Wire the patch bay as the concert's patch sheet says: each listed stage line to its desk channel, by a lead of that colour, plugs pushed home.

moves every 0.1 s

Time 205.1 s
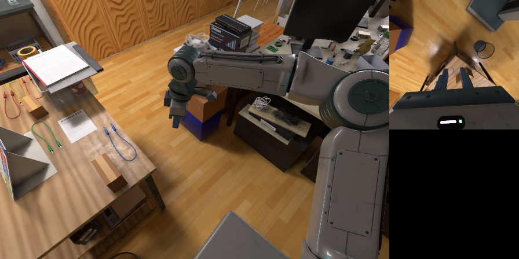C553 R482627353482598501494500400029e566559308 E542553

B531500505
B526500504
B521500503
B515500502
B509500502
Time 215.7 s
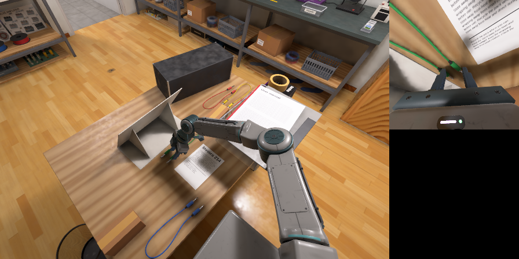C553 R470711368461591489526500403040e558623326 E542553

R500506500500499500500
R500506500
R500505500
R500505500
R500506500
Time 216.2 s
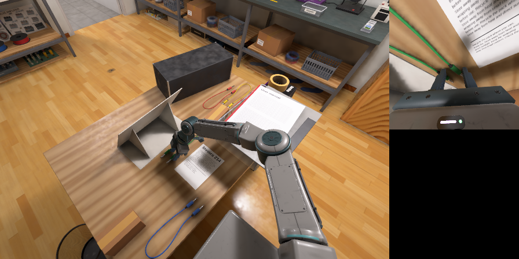C553 R471715369461591489527500404040e557625326 E542553

R499506499
R497505499
R496504499
R496503499
R496503499
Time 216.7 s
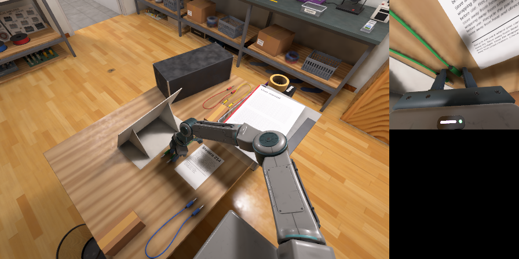C553 R469717368461591489527500404040e555627326 E542553

R500500500
R501500500
hold
hold
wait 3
R500501500500500500460
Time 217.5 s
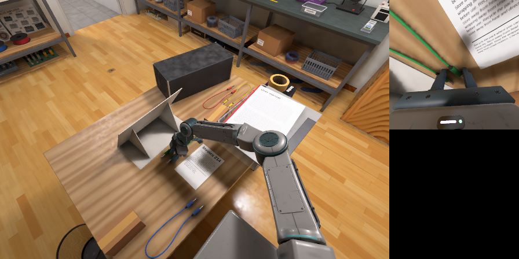C553 R469716368461591489527500404040e556627326 E542553

R500502500
hold
hold
R500500500
R500492500
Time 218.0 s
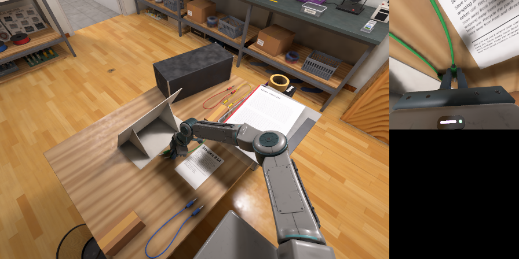C553 R469717368461591489527499404013e556627326 E542553

R500481500
R501465500
R500455499
R500449499e511470500
R500449499500500500500
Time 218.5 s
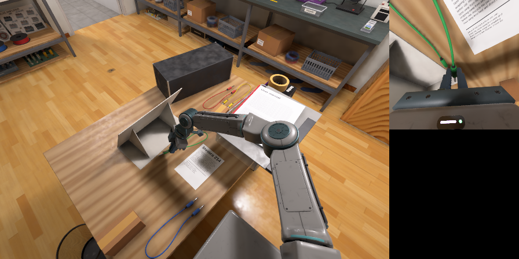C553 R469698368461591489527500404013e560614327 E542553

R501449500
R500449500
R500449499e506474497
R500449499
R500450500
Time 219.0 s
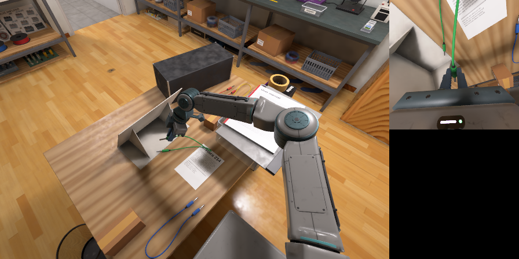C553 R470674368461591490526500404013e563599326 E542553

R500453500
R501470499
hold
R500500500
hold
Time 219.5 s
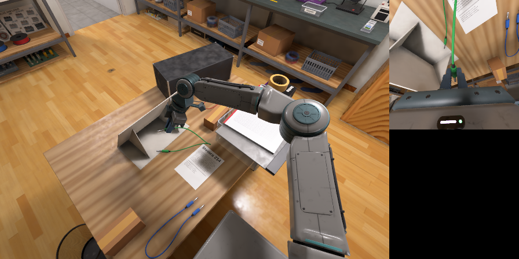C553 R470659368461591489526500404013e563591324 E542553

hold
hold
hold
hold
hold
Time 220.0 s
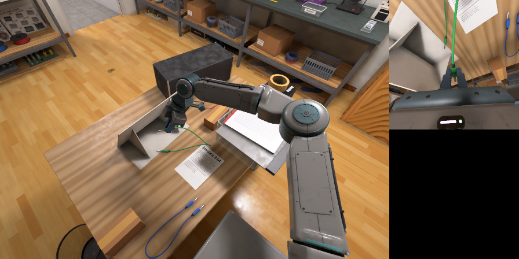C553 R470659368461591489526500404013e563592324 E542553

hold
hold
R500499500
R499496501500501500500
R498492501500503501500
R496485503500506502500e503495498
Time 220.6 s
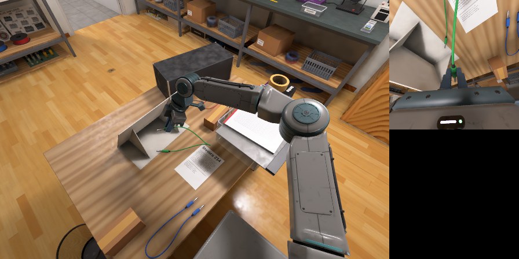C553 R469657368460591490525500403013e563591324 E542553

R495478504500509502500
R494472506499512502500
R492468506499513503500
R492466507500513503500
R492464508500514503500e498480494
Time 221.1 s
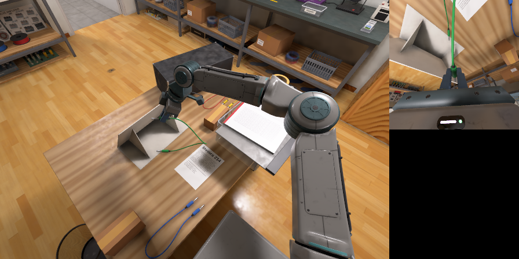C553 R466643372455589498504500400013e563582322 E542553

R490458509500517504500e497477492
R488452511501520505500e494471489
R487444512501523505500e491465486
R487438513502525506500e487462484
R489435513502526506500e485459480
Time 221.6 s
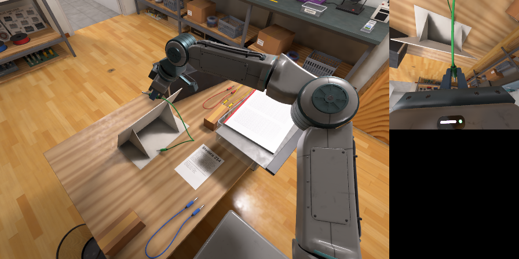C553 R460616378451585518466500406013e559566316 E542553

R492434511502526505500e483460477
R497434509503526505500e484461474
R501435506504525505500e485463472
R507437504504524504500e486466471
R511438502503523503500e486469472
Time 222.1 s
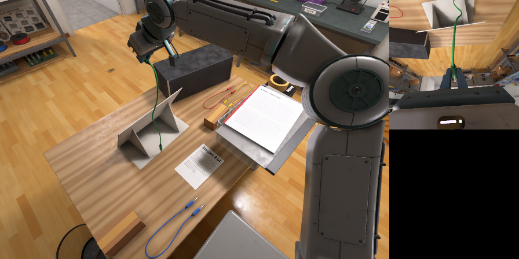C553 R459582383458579544428500431013e551546302 E542553

R515440499503522503500e487472472
R519442497504521502500e489475473
R524443494504520502500
R527444493503520502500
R529449492503518501500
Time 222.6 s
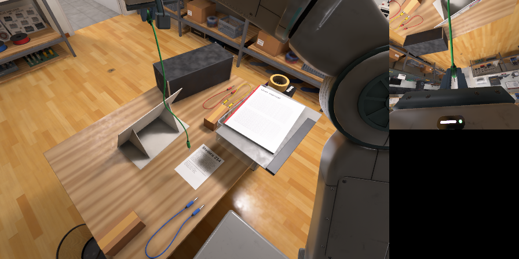C553 R468554381473575561408500460013e546534287 E542553

R527455490503515501500
R526463490502512500500
R525469491502510500500
R523474492502509500500
R522476491501508500500
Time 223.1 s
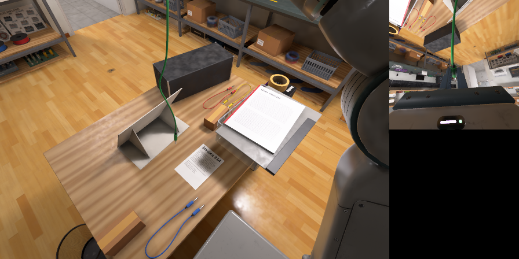C553 R483532376489571569401500484013e544528278 E542553

R521478491501507500500e501497493
R518481493501506500500e501498495
R513487496501504500500
R507492497500502500500
R504496498
